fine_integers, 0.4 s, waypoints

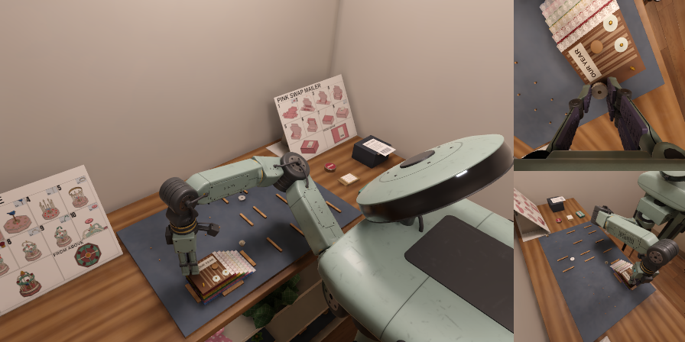R 556 270 916, 0 0 -100, -84 55 0, 24. Base. Camera -26 522 1685, 62 -51 -60, -64 -77 1
55568,26996,91625,14943,-27624,-1,2434,0,0,0

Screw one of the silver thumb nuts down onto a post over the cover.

55569,27000,90723,14948,-27624,1,1975,-12,-5,0
